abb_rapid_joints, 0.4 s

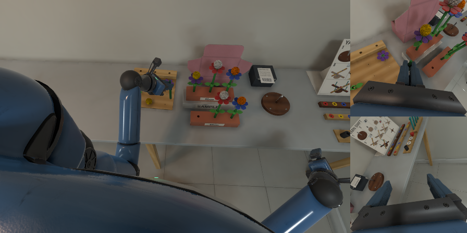R joints 30 -15 128 0 -58 -158, 454 -431 962, 71 -41 -57, -65 -70 -30, 94. L joints 18 3 124 31 -89 145, 541 245 1008, 66 -33 -67, -45 -89 -1, 8. Torso joints 695. Base. Camera 91 26 1604, 45 19 -87, 39 -92 0
T_ROB_R: MoveAbsJ [30.0,-14.9,128.1,0.0,-58.3,-158.3], vmax, fine, tool0;
T_ROB_R: g_MoveTo 94.0;
T_ROB_L: MoveAbsJ [18.0,2.5,124.2,31.1,-88.8,145.3], vmax, fine, tool0;
T_ROB_L: g_MoveTo 8.1;
Set_torso [695.1];
Set_base [0.0,0.0,0.0];

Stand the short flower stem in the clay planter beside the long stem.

T_ROB_L: MoveAbsJ [11.6,-9.3,132.2,33.0,-87.0,141.5], vmax, fine, tool0;
T_ROB_L: g_MoveTo 0.0;
Set_base [0.0,0.1,0.0];
